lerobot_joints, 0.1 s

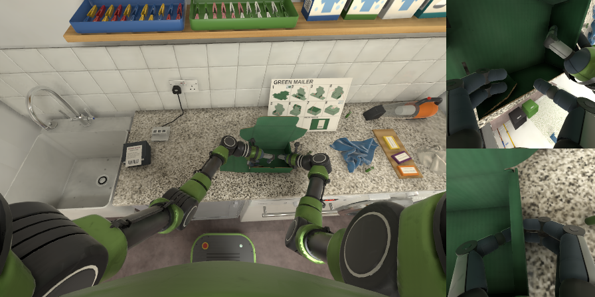R joints 29 4 77 53 -79 37, 565 -348 14, 62 -1 -79, -1 -100 0, 5, tips 0 -11 129, 12 11 130, -12 11 130. L joints -29 20 59 79 -65 82, 492 -206 65, -4 -58 -81, -11 -80 58, 40, tips 0 29 129, 12 -28 131, -12 -28 131. Torso joints 816. Base. Head 0 60. Camera 97 1 895, 50 0 -87, 0 -100 0
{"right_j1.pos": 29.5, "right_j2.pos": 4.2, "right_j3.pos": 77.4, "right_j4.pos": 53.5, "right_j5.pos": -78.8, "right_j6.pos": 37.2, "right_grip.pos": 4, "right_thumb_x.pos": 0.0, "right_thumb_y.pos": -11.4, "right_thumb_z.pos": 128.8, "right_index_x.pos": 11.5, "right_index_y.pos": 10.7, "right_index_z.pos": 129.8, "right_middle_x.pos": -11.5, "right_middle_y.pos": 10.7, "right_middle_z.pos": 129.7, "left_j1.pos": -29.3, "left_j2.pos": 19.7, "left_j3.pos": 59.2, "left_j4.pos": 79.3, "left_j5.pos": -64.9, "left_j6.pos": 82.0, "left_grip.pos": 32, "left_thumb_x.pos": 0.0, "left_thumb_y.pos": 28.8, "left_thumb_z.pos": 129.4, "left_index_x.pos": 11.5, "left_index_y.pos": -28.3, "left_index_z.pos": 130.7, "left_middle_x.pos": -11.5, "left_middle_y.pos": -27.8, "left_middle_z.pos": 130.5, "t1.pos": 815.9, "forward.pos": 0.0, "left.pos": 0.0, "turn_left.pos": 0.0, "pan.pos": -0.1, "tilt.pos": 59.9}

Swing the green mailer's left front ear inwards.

{"right_j1.pos": 29.7, "right_j2.pos": 4.1, "right_j3.pos": 74.8, "right_j4.pos": 55.2, "right_j5.pos": -76.5, "right_j6.pos": 33.5, "right_grip.pos": 0, "right_thumb_x.pos": 0.0, "right_thumb_y.pos": -7.0, "right_thumb_z.pos": 126.0, "right_index_x.pos": 11.5, "right_index_y.pos": 8.6, "right_index_z.pos": 128.4, "right_middle_x.pos": -11.5, "right_middle_y.pos": 7.6, "right_middle_z.pos": 128.5, "left_j1.pos": -28.6, "left_j2.pos": 16.5, "left_j3.pos": 68.7, "left_j4.pos": 76.6, "left_j5.pos": -60.8, "left_j6.pos": 88.1, "left_grip.pos": 31, "left_thumb_x.pos": 0.0, "left_thumb_y.pos": 28.8, "left_thumb_z.pos": 129.6, "left_index_x.pos": 11.5, "left_index_y.pos": -27.9, "left_index_z.pos": 131.2, "left_middle_x.pos": -11.5, "left_middle_y.pos": -27.8, "left_middle_z.pos": 130.1, "t1.pos": 815.0, "forward.pos": 0.0, "left.pos": -0.1, "turn_left.pos": 0.0, "pan.pos": -0.1, "tilt.pos": 59.9}
